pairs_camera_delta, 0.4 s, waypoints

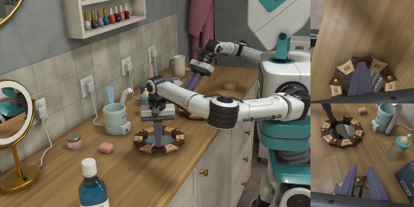R 149 -51 1582, -50 86 -1, -55 -31 78, 29. L 13 157 1311, 3 87 49, -100 6 -5, 0. Base. Camera 715, -5 -92 -39

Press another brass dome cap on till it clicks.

R: position x=-3 y=+1 z=+1 rotation rx=+0.0 ry=+0.1 rz=-0.2 | L: position x=+1 y=-2 z=-1 rotation rx=-0.5 ry=+0.5 rz=-0.9 | base forward=+0 left=+0 turn_left=+0.0
